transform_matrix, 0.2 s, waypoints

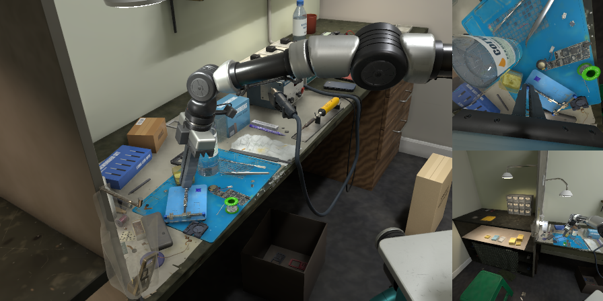R 758 -259 36, 28 -6 -96, -28 95 -14, 7. Camera 705 609 633, -5 -86 -51, -99 11 -7
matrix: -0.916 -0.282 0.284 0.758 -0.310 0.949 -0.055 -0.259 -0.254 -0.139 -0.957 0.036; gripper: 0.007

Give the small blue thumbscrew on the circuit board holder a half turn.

matrix: -0.916 -0.282 0.284 0.759 -0.310 0.949 -0.055 -0.259 -0.254 -0.139 -0.957 0.036; gripper: 0.017
